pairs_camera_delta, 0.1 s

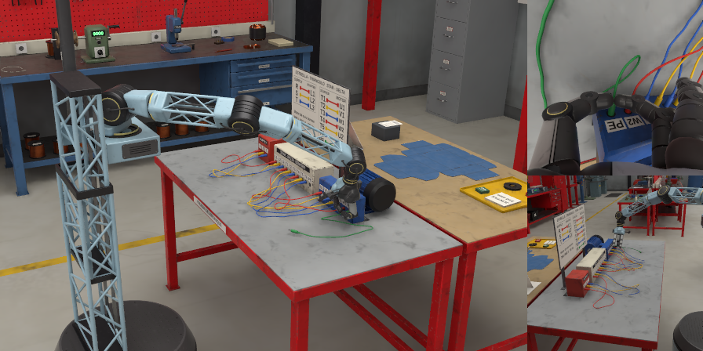R 316 153 2742, -11 75 66, -53 -60 60, 0, tips 0 -15 158, 30 107 170, 0 8 159, -30 105 171. Camera 1222, 0 -93 -38

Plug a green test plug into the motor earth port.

position x=+0 y=+0 z=+0 rotation rx=+0.1 ry=+0.0 rz=-0.1 grip=+21 thumb thumb_x=+0 thumb_y=-9 thumb_z=+1 index index_x=+0 index_y=+16 index_z=-12 middle middle_x=+0 middle_y=+13 middle_z=+1 ring ring_x=+0 ring_y=+19 ring_z=-14
